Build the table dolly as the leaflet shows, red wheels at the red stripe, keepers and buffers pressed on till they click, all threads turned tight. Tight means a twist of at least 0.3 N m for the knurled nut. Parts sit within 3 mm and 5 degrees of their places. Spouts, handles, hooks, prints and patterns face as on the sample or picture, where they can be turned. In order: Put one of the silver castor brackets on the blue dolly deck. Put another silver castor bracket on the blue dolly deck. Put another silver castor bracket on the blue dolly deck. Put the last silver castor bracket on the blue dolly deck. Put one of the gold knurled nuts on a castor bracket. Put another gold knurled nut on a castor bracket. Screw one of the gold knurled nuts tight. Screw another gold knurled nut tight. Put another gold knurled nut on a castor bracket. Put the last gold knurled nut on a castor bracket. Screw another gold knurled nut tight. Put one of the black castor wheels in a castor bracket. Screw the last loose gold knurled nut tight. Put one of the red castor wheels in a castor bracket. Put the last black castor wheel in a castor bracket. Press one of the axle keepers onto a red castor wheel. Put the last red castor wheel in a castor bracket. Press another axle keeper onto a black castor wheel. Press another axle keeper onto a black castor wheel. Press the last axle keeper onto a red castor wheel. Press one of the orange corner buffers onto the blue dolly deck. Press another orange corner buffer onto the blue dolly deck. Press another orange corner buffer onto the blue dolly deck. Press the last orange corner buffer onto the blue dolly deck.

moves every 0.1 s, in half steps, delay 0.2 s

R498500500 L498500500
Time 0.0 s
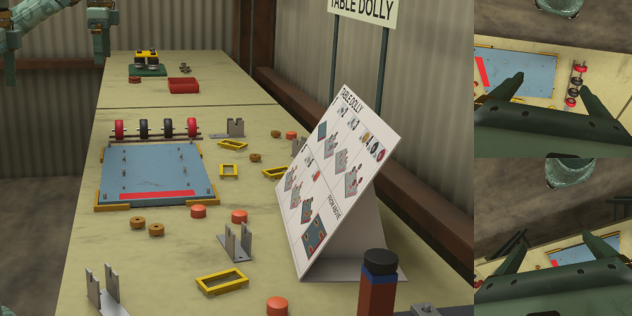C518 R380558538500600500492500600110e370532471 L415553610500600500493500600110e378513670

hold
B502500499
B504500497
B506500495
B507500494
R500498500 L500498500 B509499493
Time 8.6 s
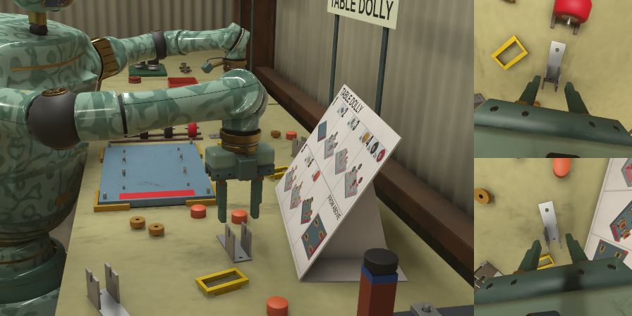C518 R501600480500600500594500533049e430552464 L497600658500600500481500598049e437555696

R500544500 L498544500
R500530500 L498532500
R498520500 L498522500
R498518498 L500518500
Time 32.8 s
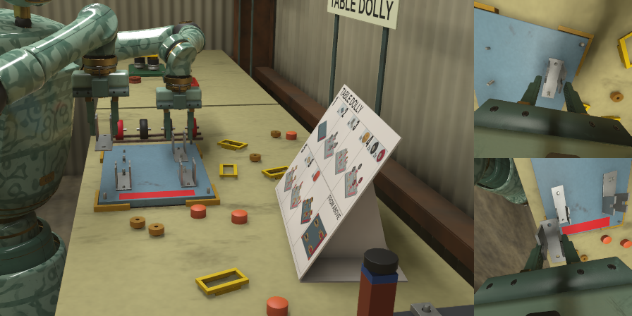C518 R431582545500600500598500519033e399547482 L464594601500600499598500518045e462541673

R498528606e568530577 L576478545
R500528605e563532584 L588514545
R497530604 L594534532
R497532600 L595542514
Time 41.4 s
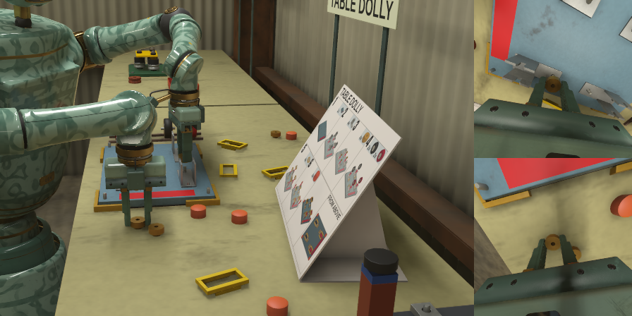C518 R453614503500600500598500519027e386561473 L471602565500600500464500593029e459533634

R500458502
R498454502
R498458502
R498466500
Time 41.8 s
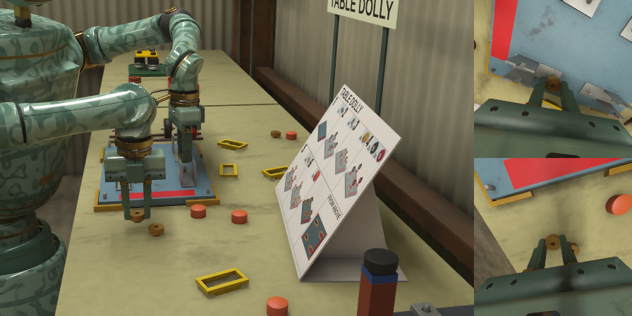C518 R453607503501600500598499519027e386557473 L471602565500600500464500593029e459533634

R500476500e502496502
hold
hold
hold
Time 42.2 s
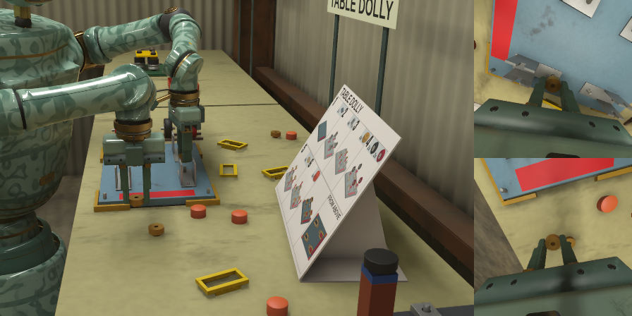C518 R453602503500600500598500519027e386555473 L471602565500600500464500593029e459533634

R498498500
L498502500
L498508500
L500514500498500500500
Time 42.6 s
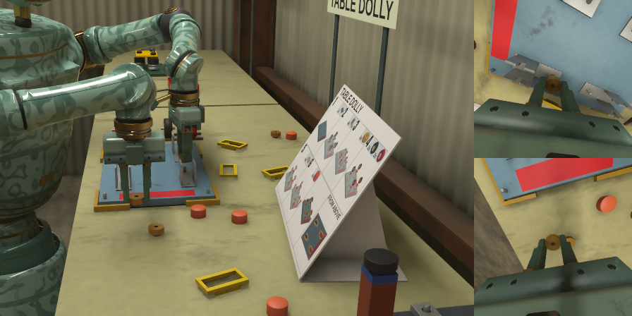C518 R453602503500600500598500519027e386555473 L471603565500600500464500593029e459533634

L500514502
L498512502
L498510500
L498508500
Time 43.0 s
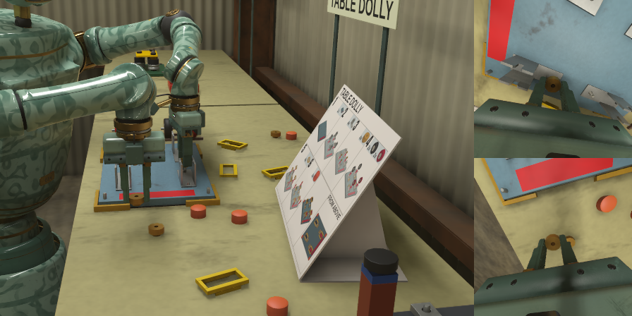C518 R453602503500600500598500519027e386555473 L471606565500600499464501593029e460535635

L498506500
L498504500
hold
hold
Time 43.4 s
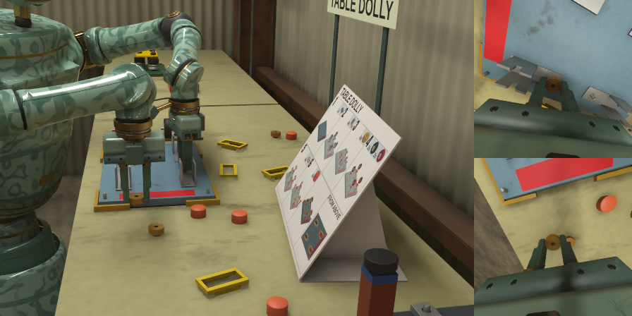C518 R453602503500600500598500519027e386555473 L471607565500600500464500593029e460536634

L498502500500520500500
L498504500500544500500
L498504500500574500500
L498504500500602500500
L498504500500614500500
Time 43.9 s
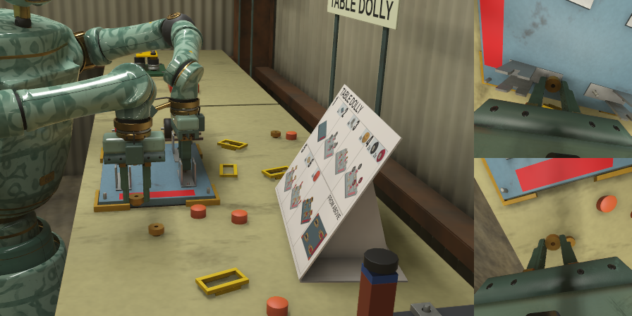C518 R453602503500600500598500519027e386555473 L471607565500600500487500599029e461539635

L498504500500618500500
L498504500500616500500
L498504500500618500500
L498504500500618500500
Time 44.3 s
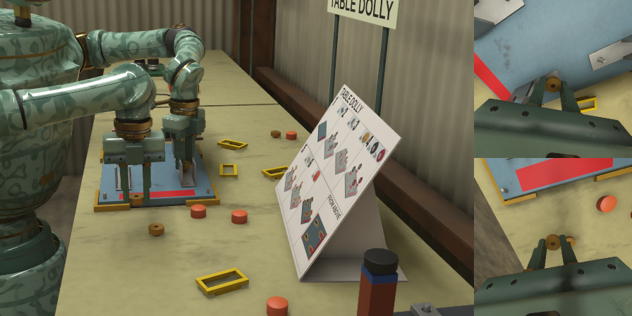C518 R453602503500600500598500519027e386555473 L471607565500600500566500575029e463547636

L498504500500616500500
L498504500498616500500
L498504500498618500500
L498504500500618500500
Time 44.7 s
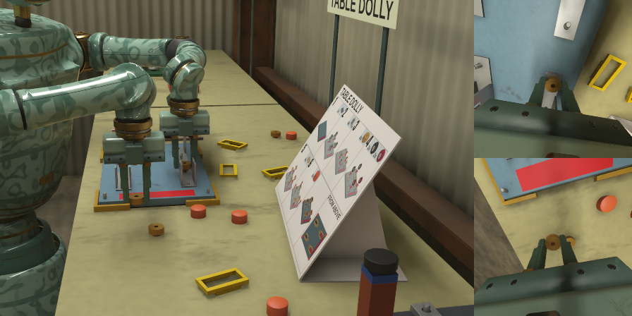C518 R453602503500600500598500519027e386555473 L471607565500600500599500485029e463555636

L498504500500618500500
L498504500500616500500
L498504500500616500500
L498504500500618500500e493544493
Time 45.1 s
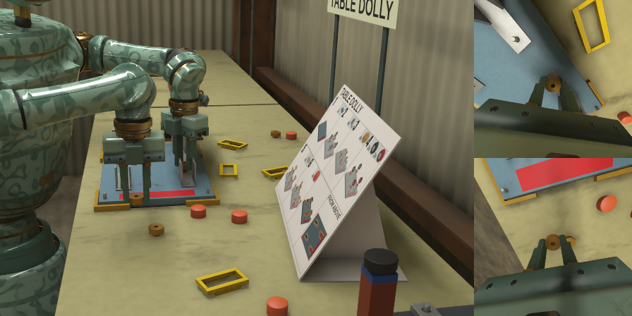C518 R453602503500600500598500519027e386555473 L471607565500600500560500420029e463562635

L498504500500618500500
L498504500500618500500
L498504500500618500500
L498504500500616500500
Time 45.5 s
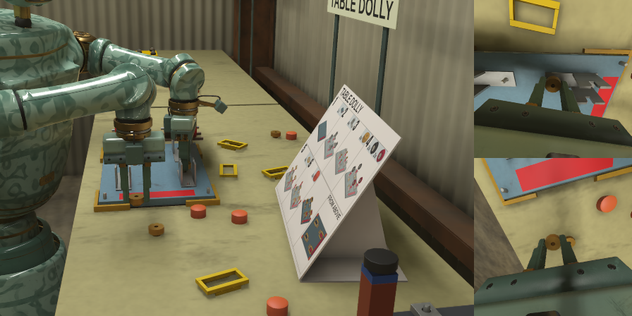C518 R453602503500600500598500519027e386555473 L471608565500600501465501406029e461570634

L498504500500616500500e493522495
L498504500500618500500e496510499
L498504500500618500500e498506498
L498504500500616500500
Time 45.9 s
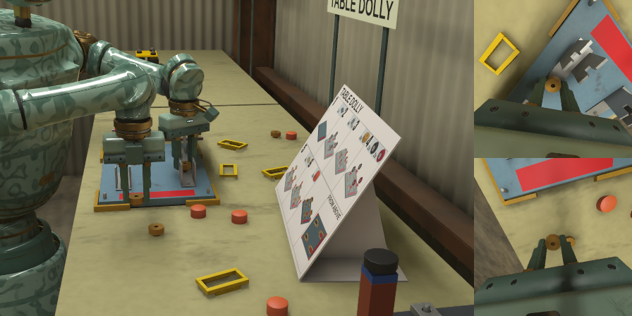C518 R453602503500600500598500519027e386555473 L471608565501600500405501468029e460574633

L498504500500618500500
L498504500500618500500
L498504500500608500500
L498504500500568500500
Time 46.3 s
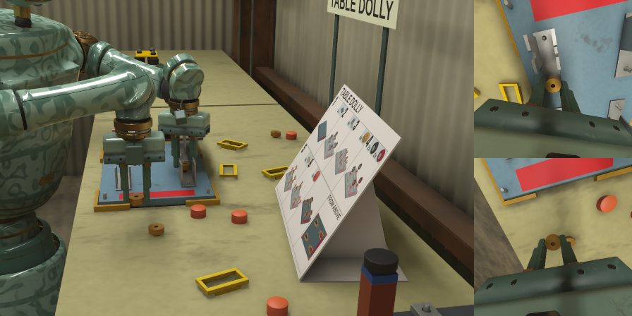C518 R453602503500600500598500519027e386555473 L471608565501600500415500553029e458578631

hold
hold
hold
L498504500500500500510
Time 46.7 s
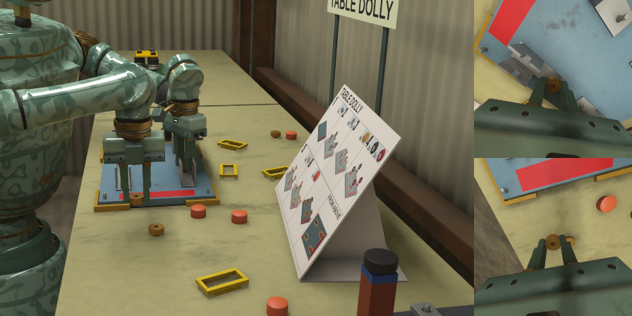C518 R453602503500600500598500519027e386555473 L471608565501600500434500575029e457580630

hold
hold
hold
L498498500500476500500
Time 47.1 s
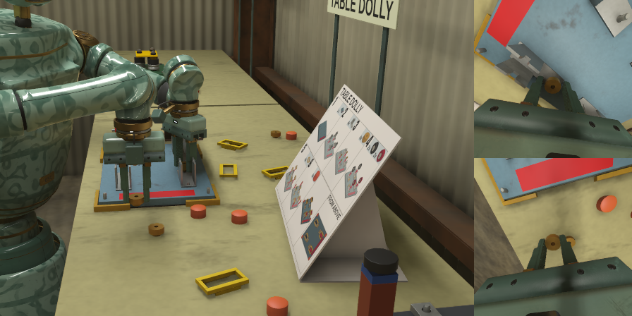C518 R453602503500600500598500519027e386555473 L471609565500600500434500575039e457581630

L498498500500430500500e507486507
L500498500500398500500
L500498500500392500500
L500498502500390500500
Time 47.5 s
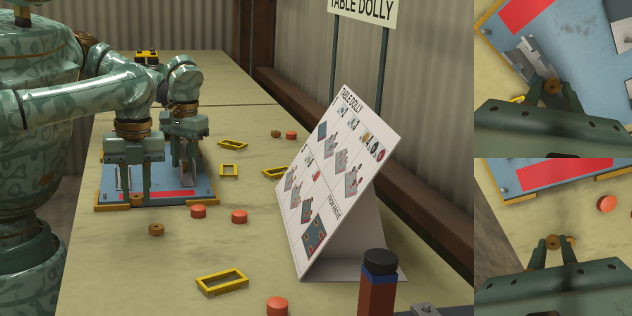C518 R453602503500600500598500519027e386555473 L471608565500600501408500539039e458577631

L498498502498388500500e512472512
L498498500498388500500
L500498500500390500500
L500498500500390500500
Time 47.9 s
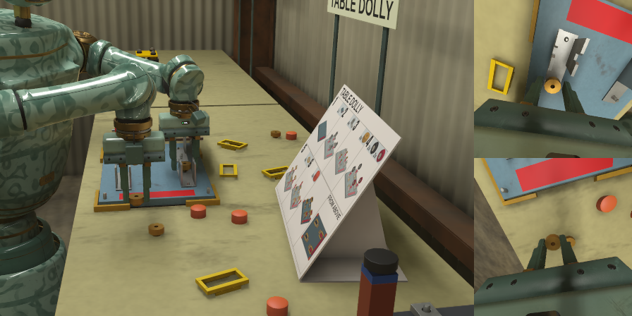C518 R453602503500600500598500519027e386555473 L471608565500600500415500447039e461570634

L498498500500390500500
L498498500500390500500
L498498502500390500500
L498498502500390500500e503474504
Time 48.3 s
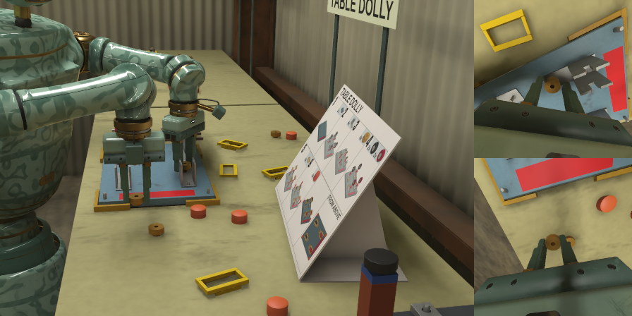C518 R453602503500600500598500519027e386555473 L471608565500600500474500403039e463562635

L500498500500390502500
L500498500500390500500
L498500500500390500500
L498498500500390500500
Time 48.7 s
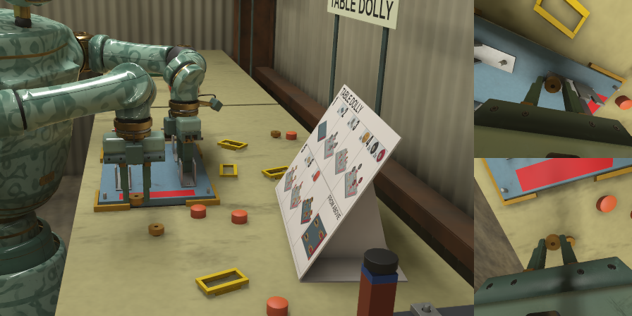C518 R453602503500600500598500519027e386555473 L471608565500600500564500423039e463556636

L500498500500390500500
L498498500500390500500
L498498500500390500500
L500498502500390500500
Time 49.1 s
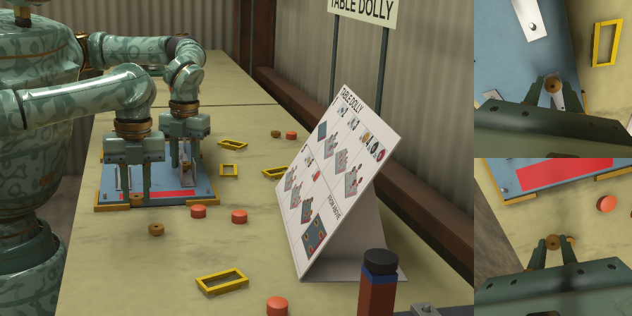C518 R453602503500600500598500519027e386555473 L471608565500600500600500497039e463548636

L500498502498388500500
L498498500498390500500
L498498500500390500500
L498498500500390502500
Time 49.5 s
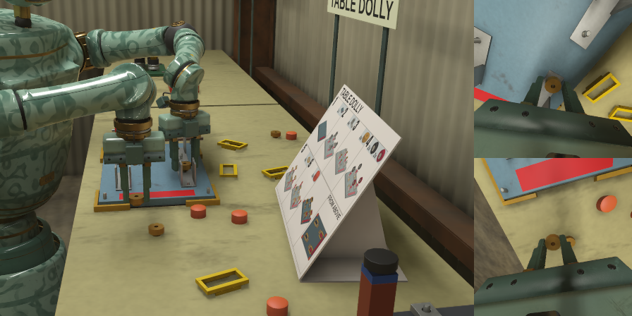C518 R453602503500600500598500519027e386555473 L471608565500600499575500566039e462540635

L500498500500388500500
L500498502500390500500
L498498502500390500500
L498498500500390500500e482462487
